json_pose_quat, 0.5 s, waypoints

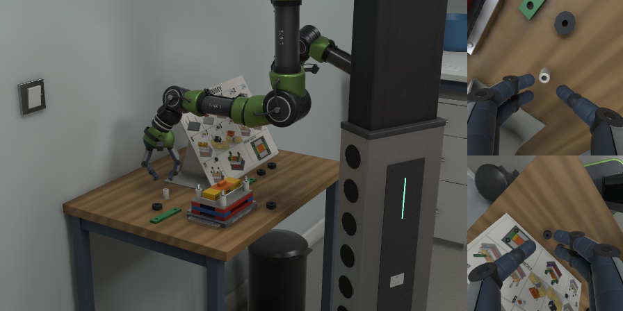R 435 -56 211, 0 1 -100, -99 10 0, 22, tips 0 -20 146, 12 19 146, -12 19 147. L 378 432 77, -3 -7 -100, 44 90 -8, 27, tips 0 23 145, 12 -21 146, -12 -21 146. Base. Camera -1474 1196 848, 83 -45 -34, -48 -88 0
{"right": {"position": [0.435, -0.056, 0.211], "rotation": [0.002, -0.669, 0.743, 0.003], "gripper": 0.022, "thumb": [0.000, -0.020, 0.146], "index": [0.012, 0.019, 0.146], "middle": [-0.012, 0.019, 0.147]}, "left": {"position": [0.378, 0.432, 0.077], "rotation": [0.008, -0.224, -0.974, 0.038], "gripper": 0.027, "thumb": [0.000, 0.023, 0.145], "index": [0.012, -0.021, 0.146], "middle": [-0.012, -0.021, 0.146]}, "base": [0.000, 0.000, 0.000]}

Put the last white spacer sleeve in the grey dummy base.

{"right": {"thumb": [0.000, -0.020, 0.145], "index": [0.012, 0.018, 0.146], "middle": [-0.012, 0.018, 0.147]}, "left": {"position": [0.378, 0.429, 0.033], "rotation": [0.005, -0.225, -0.973, 0.040], "thumb": [0.000, 0.022, 0.145]}, "base": [0.000, 0.000, -0.001]}
